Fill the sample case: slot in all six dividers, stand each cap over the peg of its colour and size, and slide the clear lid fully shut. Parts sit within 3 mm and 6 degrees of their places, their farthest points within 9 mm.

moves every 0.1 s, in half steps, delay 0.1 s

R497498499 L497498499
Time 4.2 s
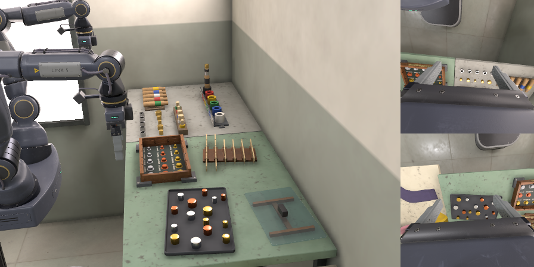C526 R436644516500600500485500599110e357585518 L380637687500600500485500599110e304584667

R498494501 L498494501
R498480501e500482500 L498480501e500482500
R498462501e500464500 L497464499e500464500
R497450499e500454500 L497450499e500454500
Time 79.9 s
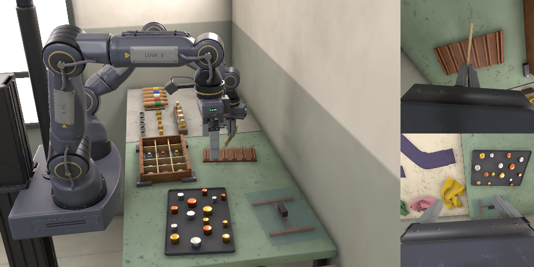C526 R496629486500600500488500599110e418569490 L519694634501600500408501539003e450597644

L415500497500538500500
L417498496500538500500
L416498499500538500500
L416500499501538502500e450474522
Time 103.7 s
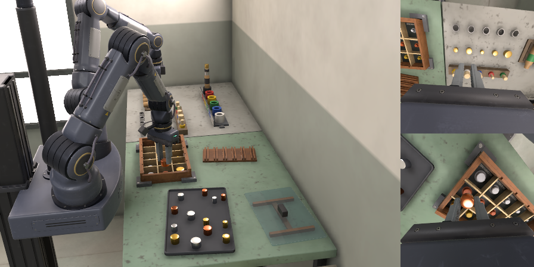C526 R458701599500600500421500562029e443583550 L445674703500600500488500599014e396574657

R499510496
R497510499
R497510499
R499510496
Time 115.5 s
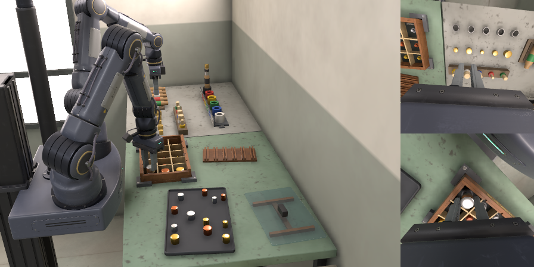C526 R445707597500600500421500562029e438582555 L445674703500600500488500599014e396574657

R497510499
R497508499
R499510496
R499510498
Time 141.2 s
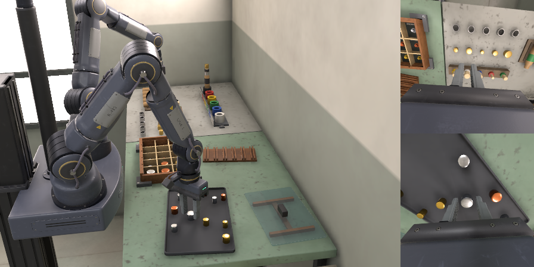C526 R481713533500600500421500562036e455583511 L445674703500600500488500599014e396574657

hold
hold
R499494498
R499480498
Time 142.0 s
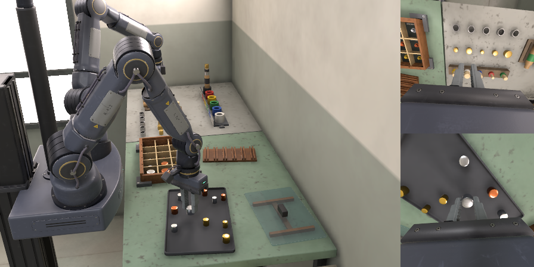C526 R481704534500600500422500562025e448578508 L445674703500600500488500599014e396574657

R463460570
R454474587
R451486594
R449494595
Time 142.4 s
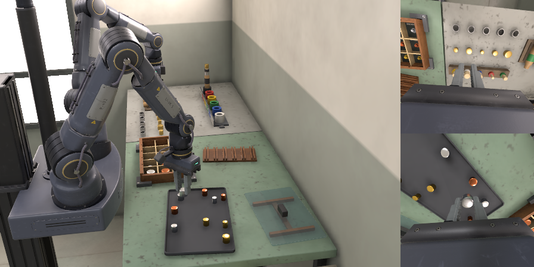C526 R475697546500600499421501562025e444575513 L445674703500600500488500599014e396574657

R449498595
R450498597
R450498597
R450498597
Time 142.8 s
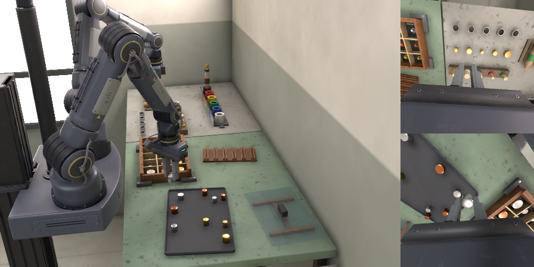C526 R463697569500600499421501562025e442575530 L445674703500600500488500599014e396574657

R449498595
R451498594
R451498594
R450500593
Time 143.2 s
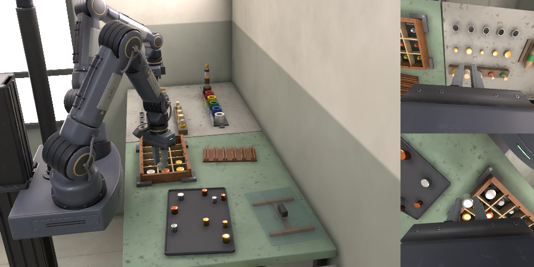C526 R453697590500600499421500562025e438577545 L445674703500600500488500599014e396574657

R453504587
R461510576
R470514555
R482518531
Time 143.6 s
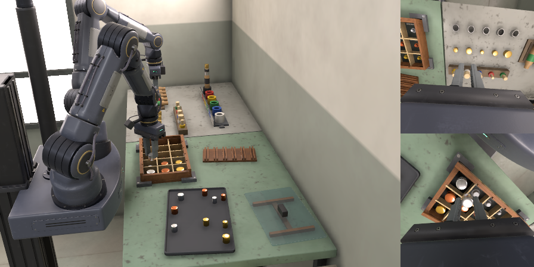C526 R445698607500600499421501562025e435582557 L445674703500600500488500599014e396574657

R491518514
R497510503502500499500
hold
hold
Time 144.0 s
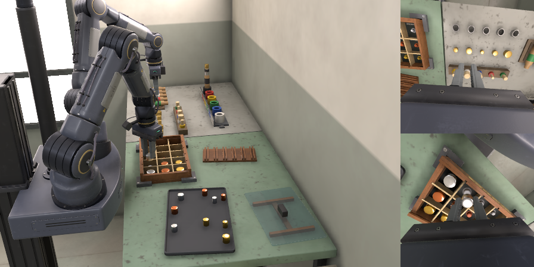C526 R443701611500600500422500562025e435583560 L445674703500600500488500599014e396574657

hold
R499512498
R499528498
R499538498
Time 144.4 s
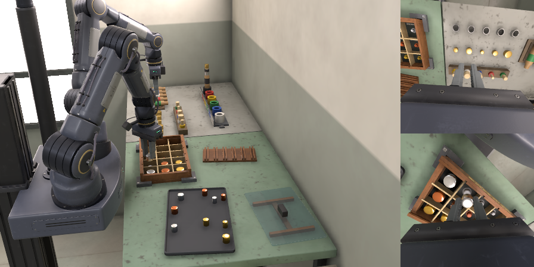C526 R443702611500600500421500562025e435584560 L445674703500600500488500599014e396574657

R499538496
R499532496
R499522498
R499512498
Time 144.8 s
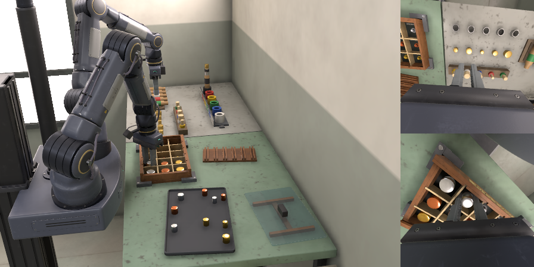C526 R443710610500600500421500562025e436588565 L445674703500600500488500599014e396574657

hold
hold
R497500499500500500510
R497500499500500500504
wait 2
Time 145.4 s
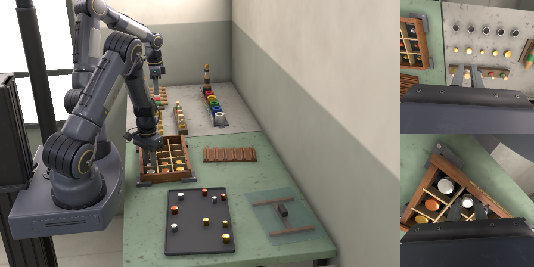C526 R443711611500600500422500562026e436589566 L445674703500600500488500599014e396574657

hold
R499498496
hold
hold
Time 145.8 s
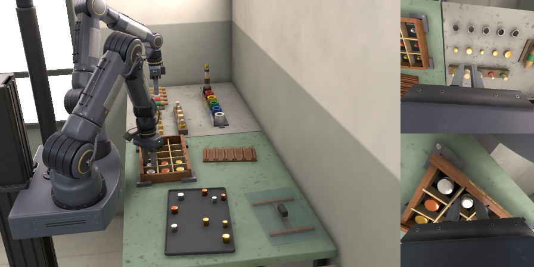C526 R443711610500600500421500562029e436589566 L445674703500600500488500599014e396574657

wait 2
R499492498
R499482498
R497466499
R497450499
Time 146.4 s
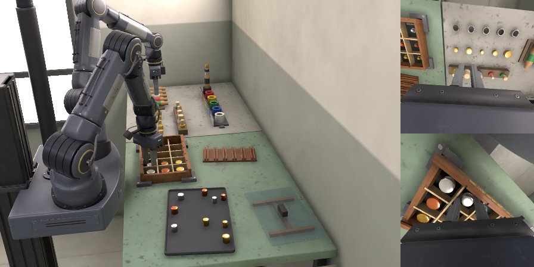C526 R443708610500600500422500562029e436587563 L445674703500600500488500599014e396574657

R500442496
R505440490
R516450470
R533462442
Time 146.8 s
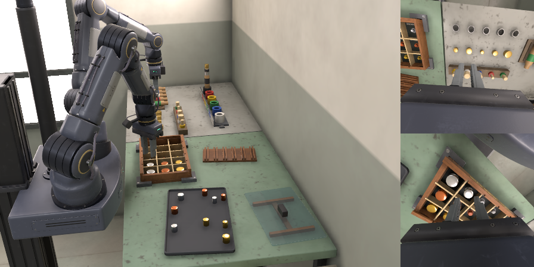C526 R444697609500600500421500562029e434582558 L445674703500600500488500599014e396574657

R547480417
R555492405
R556498401
R557500400
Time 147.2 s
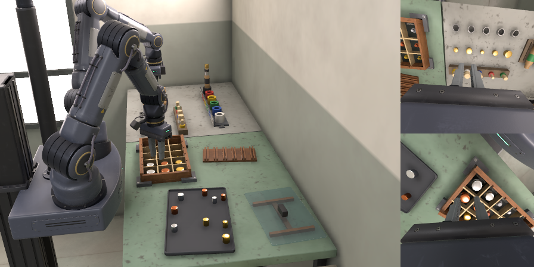C526 R454694592500600500422500562029e438577545 L445674703500600500488500599014e396574657

R556502401
R556502403
R557502400
R556502403
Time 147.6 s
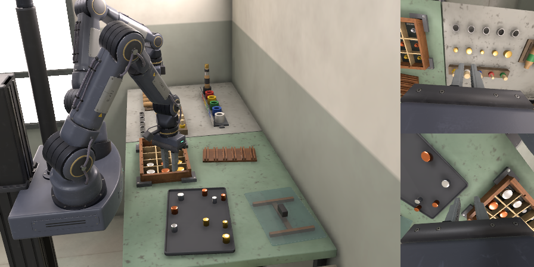C526 R466694572500600500421500562029e442575530 L445674703500600500488500599014e396574657

R556502401
R557500400
R557500400
R557502400
